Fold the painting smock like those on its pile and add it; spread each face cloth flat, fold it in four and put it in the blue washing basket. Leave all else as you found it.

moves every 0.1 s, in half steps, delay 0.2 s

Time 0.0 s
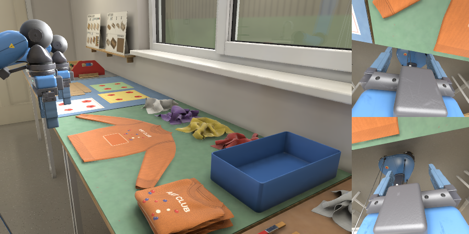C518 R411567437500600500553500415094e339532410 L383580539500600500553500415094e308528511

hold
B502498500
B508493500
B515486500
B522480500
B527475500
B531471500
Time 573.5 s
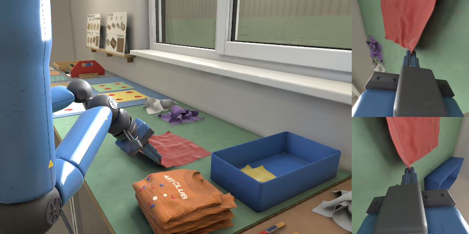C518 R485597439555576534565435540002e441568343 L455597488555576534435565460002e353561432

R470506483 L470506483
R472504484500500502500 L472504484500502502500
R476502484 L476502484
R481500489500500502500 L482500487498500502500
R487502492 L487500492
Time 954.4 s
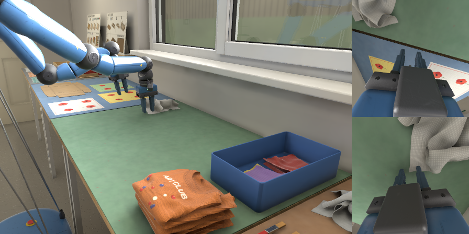C518 R467605584504600503589495546032e415531521 L432588611516598510417519448030e354557574

R506506503498498502500
R508508503498500502500
R504508503
R502504500
R500502500498500500500
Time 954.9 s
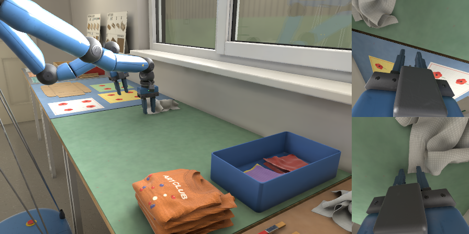C518 R468607584503600502588497547035e418525524 L432588611516598510417519448030e354557574

hold
R500498500500500500500
hold
hold
R500498500
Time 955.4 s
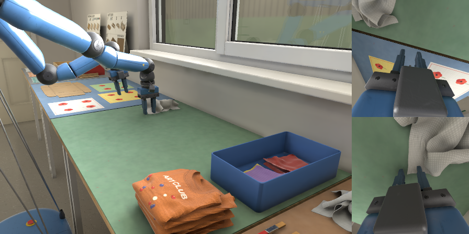C518 R468607585503600501588497547035e420520526 L432588611516598510417519448030e354557574

hold
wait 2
R500502500
R500504500
R500504500
R498506498
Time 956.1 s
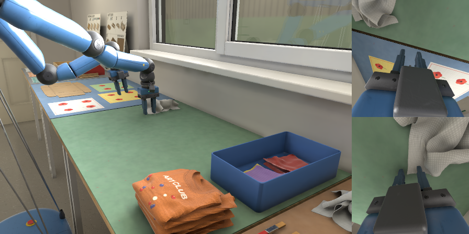C518 R469608585503600502588497547035e420520526 L432588611516598510417519448030e354557574

hold
hold
hold
Re509472509
hold
hold
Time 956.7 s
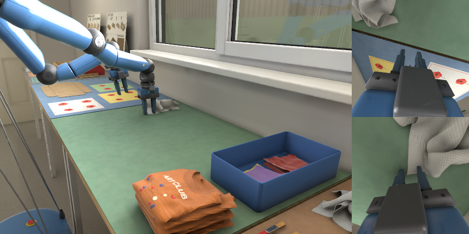C518 R468608585503600502588497547035e421517527 L432588611516598510417519448030e354557574

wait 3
R498504498
hold
R498506498
R498506498500500500493
hold
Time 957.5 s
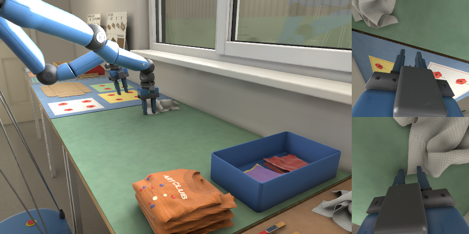C518 R468608585503600502588497547035e422513528 L432588611516598510417519448030e354557574

hold
hold
R500506498500500500492
hold
R498504498
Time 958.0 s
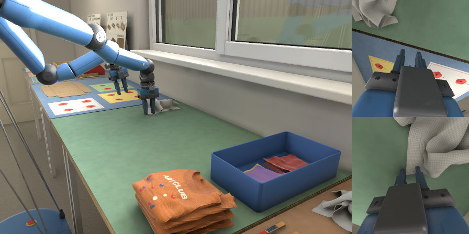C518 R468608585503600502588496547028e422513528 L432588611516598510417519448030e354557574

hold
R498506498500500502493
hold
hold
hold
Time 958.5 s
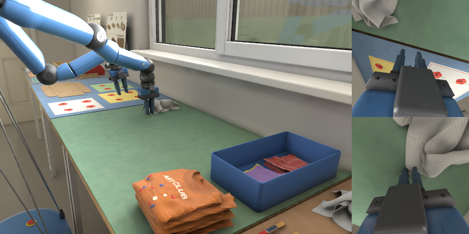C518 R469608585503600502588496547013e422513528 L432588611516598510417519448030e354557574

R497506495498500500495
hold
hold
hold
R496506497500500502495
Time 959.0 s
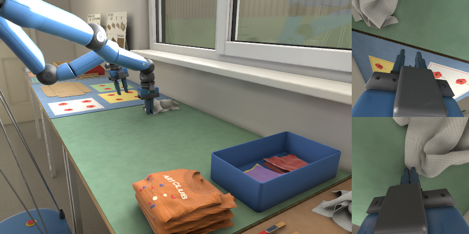C518 R469608585504600502588496547007e422513528 L432588611516598510417519448030e354557574

hold
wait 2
R497508495
hold
R497506495
hold
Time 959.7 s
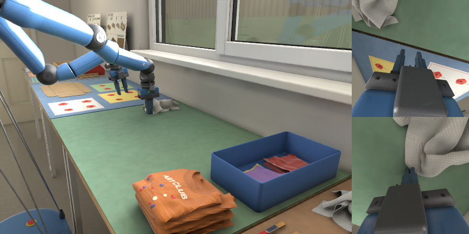C518 R469608585503600502588496547003e422513528 L432588611516598510417519448030e354557574

hold
R500500500500500500500
hold
Re491530491
hold
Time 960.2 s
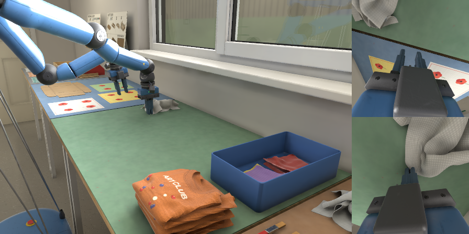C518 R469608585503600502588496547003e422512529 L432588611516598510417519448030e354557574

Re495524493
Re494536489
R498500498
R497494495
R497486493500500498500
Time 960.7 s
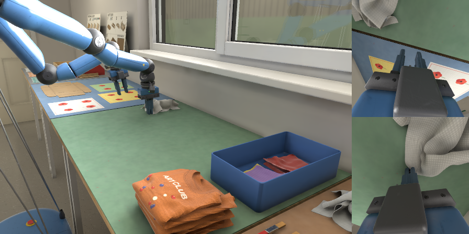C518 R469608585503600502588496547003e420519526 L432588611516598510417519448030e354557574

R497480493501500496500
R497480493501500496500
R499480494501500496500
R502482490
R502484484502500498500
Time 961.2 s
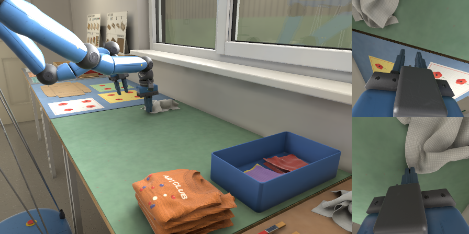C518 R468604583506600503588494546003e415531521 L432588611516598510417519448030e354557574

R505486481503500496500
R510484477503498496500
R510484473
R510488473500498498500
R510488475501498496500
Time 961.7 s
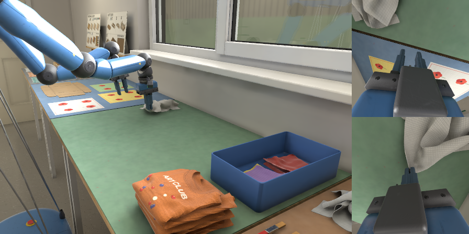C518 R469600579509600505588490547003e413538515 L432588611516598510417519448030e354557574

R511490471
R513492470502500498500
R513492470503498496500
R513492468
R513494468
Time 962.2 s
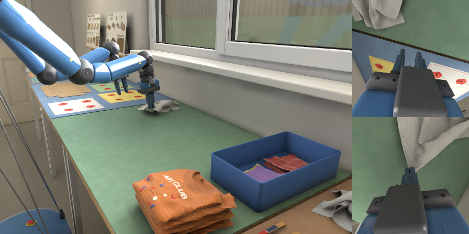C518 R472597571511599506587488548003e412544509 L432588611516598510417519448030e354557574

R513494470500498498500
R510494475
R507496483
R504498490
hold
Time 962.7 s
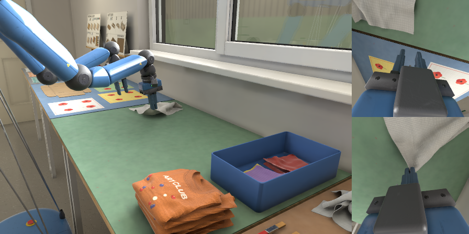C518 R476595563513599507586485549003e411548504 L432588611516598510417519448030e354557574

hold
hold
L500500500500500500503
L503504496500500502500
L507510495497502504500
L513518492495504505500
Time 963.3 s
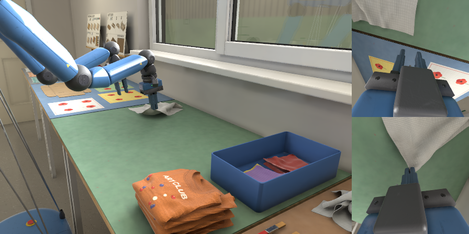C518 R476595562513599507586485549003e411548503 L432589611516598510416519448030e354557574

L516524488495506507500
L518528487496506510500
L518530487496506510500
L518530487495506507500
L518528491495504505503
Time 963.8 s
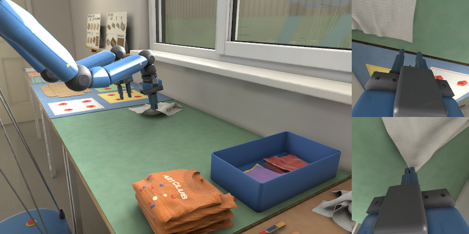C518 R476595562513599507586485549003e411548503 L436595608509599506413511452033e358554574

L513526492497502506500
L511522494497502506500
L509520495497504504500
L509518497
L502516498500500502500
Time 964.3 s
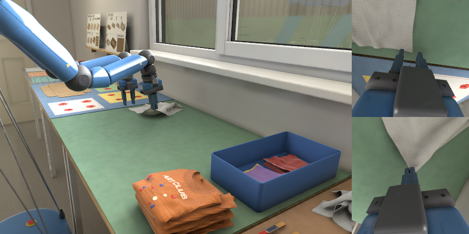C518 R476595562513599507586485549003e411548503 L441603606503600502411504454036e364550575

L502514500
L502510500
L500508500
hold
hold
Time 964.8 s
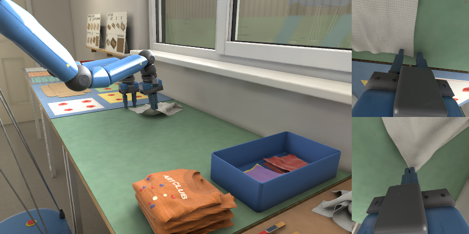C518 R476595562513599507586485549003e411548503 L442607606502600501411503455036e366548576

hold
L500500500
L500504500
L500504500
L500502498
L498502498500500500492
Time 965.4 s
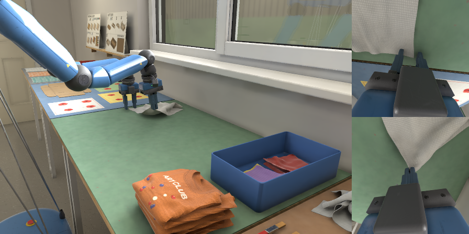C518 R476595562513599507586485549003e411548503 L442608606503600502411503455036e366549576

hold
hold
hold
L500500500
L500504500
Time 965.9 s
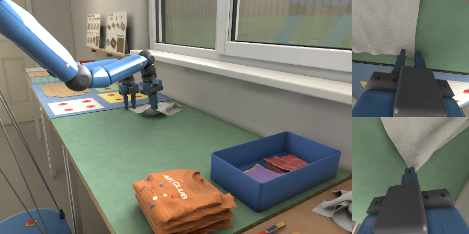C518 R476595562513599507586485549003e411548503 L441608606503600502411503455028e365549576

L500506500500500500492
hold
L498508500
hold
L498508500500500500493
hold
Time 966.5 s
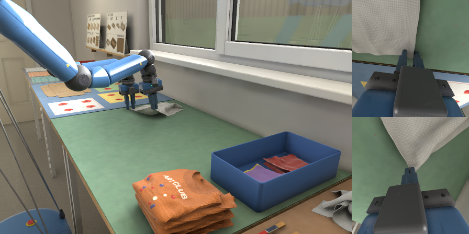C518 R476595562513599507586485549003e411548503 L442608606503600502411504455020e366549576

hold
hold
L496508499498500502494
hold
L498510500500500502500
R500500500
